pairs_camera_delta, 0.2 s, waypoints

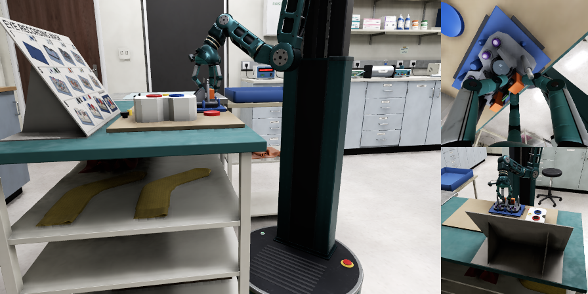R -44 -219 1121, 1 97 25, 95 -9 30, 30, tips 0 -23 152, 21 12 151, -20 12 152. Base. Camera 1014, -1 -97 -26

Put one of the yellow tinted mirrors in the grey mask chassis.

position x=+0 y=+0 z=+0 grip=+4 thumb thumb_x=+0 thumb_y=-3 thumb_z=+1 index index_x=+1 index_y=+1 index_z=+1 middle middle_x=-1 middle_y=+1 middle_z=+0 | base forward=+0 left=+0 turn_left=+0.0
